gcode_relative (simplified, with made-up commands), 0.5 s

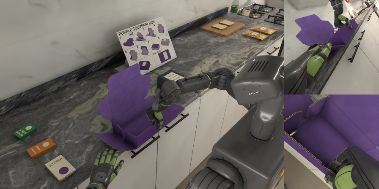R 463 -53 942, -26 -4 -96, 95 14 -26, 0, tips 15 35 123, 21 49 125, 5 49 125, -12 46 121, -28 49 110. L 427 260 902, 32 -46 -83, -45 69 -56, 29, tips 55 -104 74, 27 -143 97, 4 -153 102, -18 -145 98, -39 -123 85. Base. Camera -127 659 1759, 57 -59 -57, -72 -70 0

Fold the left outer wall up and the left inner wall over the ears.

T2 G91 G1 X30.6 Y-25.1 Z43.1 A3.4 B2.3 C-11.8 S29.8
T2 M100 (middle) 1.0 -0.1 0.3
